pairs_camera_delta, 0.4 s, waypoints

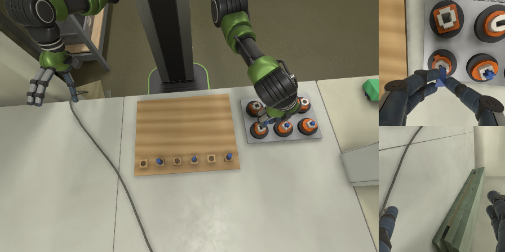R -407 -83 577, -12 97 20, -15 18 -97, 126, tips 0 -75 146, 12 74 147, -12 74 147. L 278 -16 662, 0 36 93, 100 -6 2, 8, tips 0 13 145, 12 -11 147, -12 -13 146. Base. Camera 742, -6 -35 -93

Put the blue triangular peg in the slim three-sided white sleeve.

R: position x=+0 y=+0 z=+0 index index_x=+0 index_y=+0 index_z=+0 middle middle_x=+0 middle_y=+0 middle_z=+0 | L: position x=+0 y=+1 z=+2 rotation rx=-0.5 ry=-3.8 rz=-6.8 grip=-8 thumb thumb_x=+0 thumb_y=-8 thumb_z=-3 index index_x=+0 index_y=+8 index_z=-3 middle middle_x=+0 middle_y=+6 middle_z=-2 | base forward=+0 left=+0 turn_left=+0.0
